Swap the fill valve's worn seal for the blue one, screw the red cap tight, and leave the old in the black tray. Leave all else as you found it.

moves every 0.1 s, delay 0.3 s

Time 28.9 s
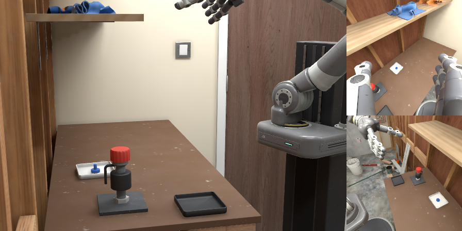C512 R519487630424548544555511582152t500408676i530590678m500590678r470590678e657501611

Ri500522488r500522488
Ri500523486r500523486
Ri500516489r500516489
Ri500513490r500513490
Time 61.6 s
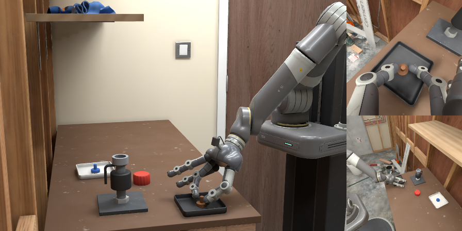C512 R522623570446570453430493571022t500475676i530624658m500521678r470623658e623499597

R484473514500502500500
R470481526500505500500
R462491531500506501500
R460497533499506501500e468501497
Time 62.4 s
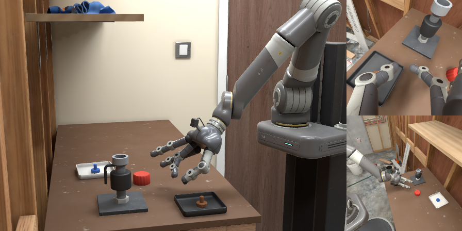C512 R502612587440569458437493578026t500474676i530625657m500523678r470624657e607489606

R460500534500507501500
R460500534500506501500
R460500535500506501500
R460499534500506501500
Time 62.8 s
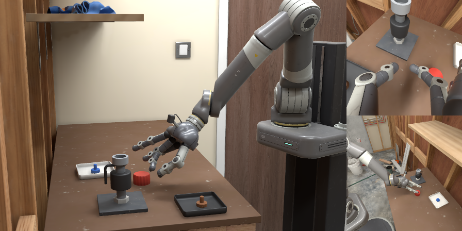C512 R484612602436568464445493583026t500474676i530625657m500523678r470624657e592493605

R460499534500507501500
R460500534500507500500
R460500534500506500500
R460499534500506501500
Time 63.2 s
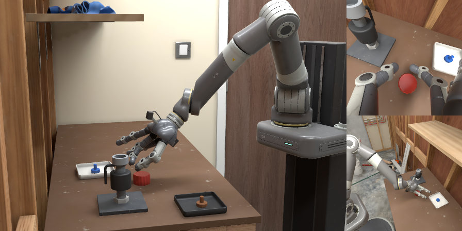C512 R466612617433567470453492588026t500474676i530625657m500523678r470624657e577497606

R460499534500507501500
R461500534500507501500
R461500533500506501500
R463501531500506501500
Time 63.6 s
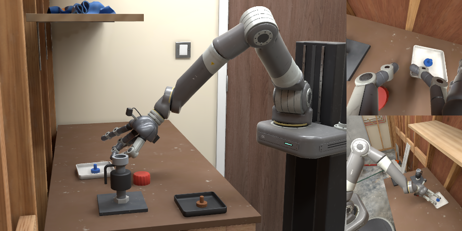C512 R448612632430567476462493592026t500474676i530625657m500523678r470624657e562503609

R472504524500504501500
R483507515500503501500
R492505507
hold
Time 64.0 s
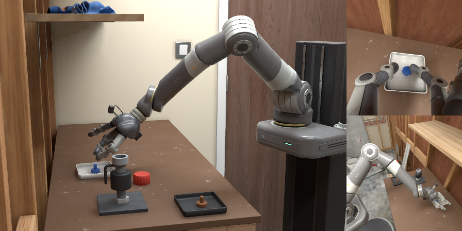C512 R432613645428567481469493595026t500474676i530625657m500523678r470624657e550510614

hold
R501500500
R501502499
R503508498
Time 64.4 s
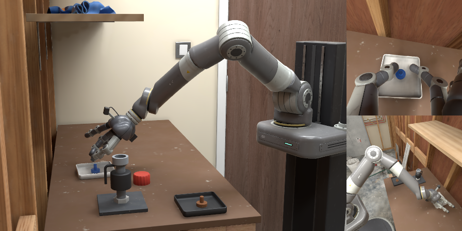C512 R430614647427566483471493595026t500474676i530625657m500523678r470624657e548512614

R504514497
R503515498
R502512499t500501500
R501511499t500504499i500498502m500495499r500499501
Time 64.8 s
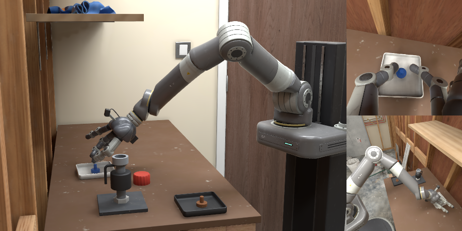C512 R431618646427566483471493595026t500474676i530625657m500523678r470624657e548514613

R500509499t500502500i500501500m500498500r500501500
R500506500t500503499i500499501m500496499r500499501
Rt500500501i500500499m500501500r500500499
Rt500500501
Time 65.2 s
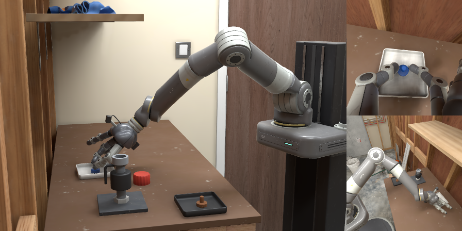C512 R431623646427566483471492595021t500477676i530625657m500521678r470625657e546518611

Rt500504500m500497501
Rt500506500
Rt500506499
Rt500506500m500495500
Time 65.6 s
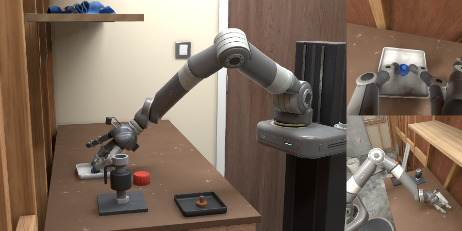C512 R431623646427566483471493595018t500478676i530620662m500520678r470620661e546518611

Rt500502499m500496499r500505496
Rt500505498i500503498m500492497r500503498
Rt500507497i500498501m500488495r500498502
Ri500494504r500492506
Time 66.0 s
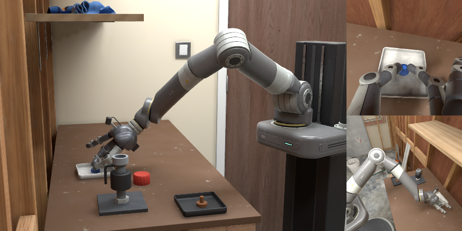C512 R431623646427566483471493595010t500483676i530619662m500516678r470620661e546518611

Ri500492506
R500496500i500492506r500492506
R500493500t500507497i500492505r500492505
R500490500i500492505r500492505
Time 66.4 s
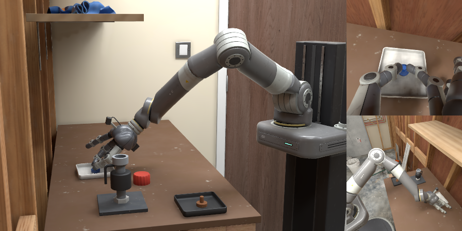C512 R431623646427566483471493595007t500484675i530615665m500514677r470615665e546518611

R500489500i500492505r500492505
R500487500i500492505r500492505
R501487500
R501492500
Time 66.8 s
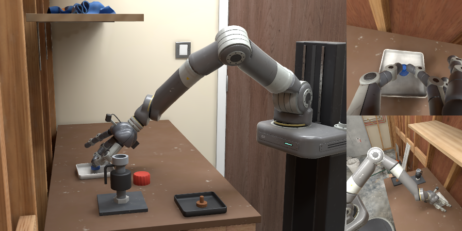C512 R431619646427566483471493595007t500484675i530605671m500514677r470606671e548515612

hold
R499500500
hold
R501498499
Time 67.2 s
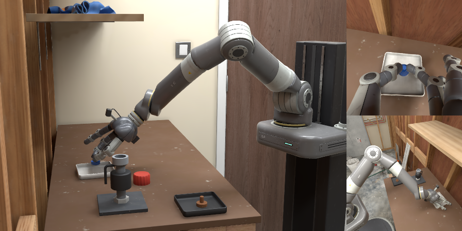C512 R432615646427566483471493595007t500484675i530600675m500514677r470600675e549512613

R503487494500499500500
R505476488500497500500
R511471476500495500500
R516472464500492500500
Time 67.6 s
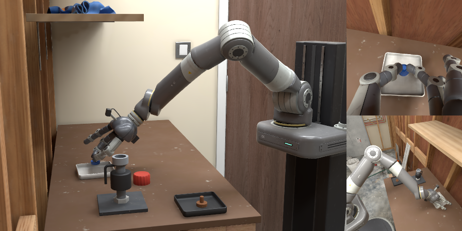C512 R432613645427566482470492595007t500484675i530600675m500514677r470600675e550510613

R518473458500491500500
R518474458500491500500
R517474458500491500500
R517474458500491499500
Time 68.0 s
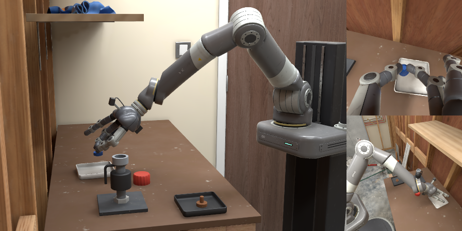C512 R438601631429566475460492591007t500484675i530600675m500514677r470600675e562500614

R518475458500491499500
R518476457500490500500
R518478456500490500500
R519480455499490500500
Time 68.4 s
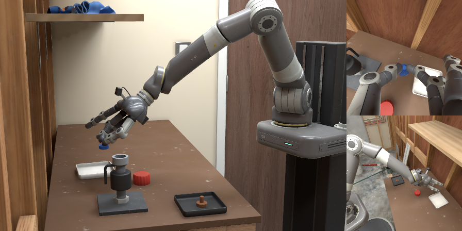C512 R446589612433566466448492585007t500484675i530600675m500514677r470600675e574490617

R519484455500490500500
R519489454500490499500
R518496456500490499500
R516502461500491500500
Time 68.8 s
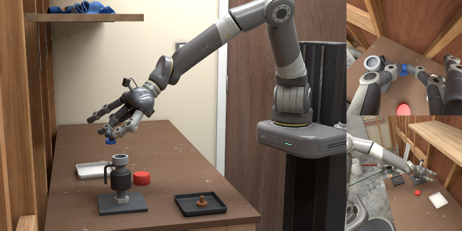C512 R455581592439566456436492577007t500484675i530600675m500514677r470600675e582485620

R511509474499494500500
R506515486499497500500
R502511496
hold
